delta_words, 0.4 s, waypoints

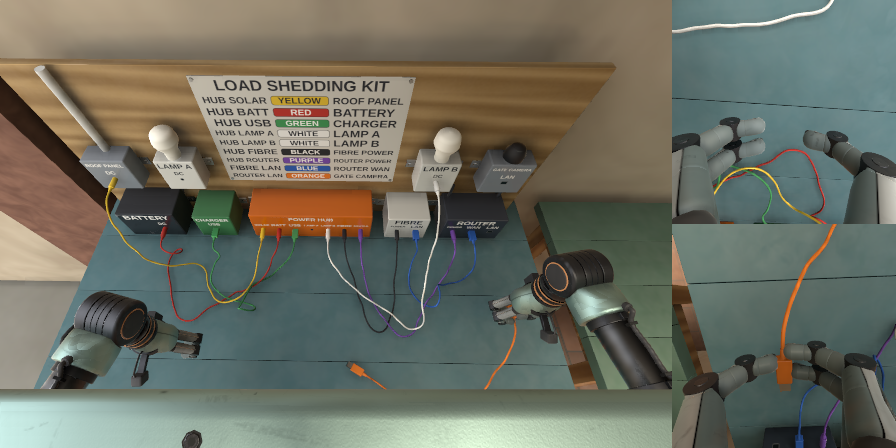R 382 731 206, -1 100 -2, -100 -1 0, 7, tips 0 -14 129, 12 8 129, -12 13 130. L -342 739 140, 0 100 0, -100 0 0, 36, tips 0 27 129, 12 -26 130, -12 -26 130. Base. Head 0 58. Camera 816, 0 85 52, 100 0 0

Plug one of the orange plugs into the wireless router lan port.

R left 1 up 1 near 1 tipaway 0 close 7t500519487i500486491m500484490 L left 1 tipaway 0 open 1t500500500i500500500m500499500 B518468487 E499499
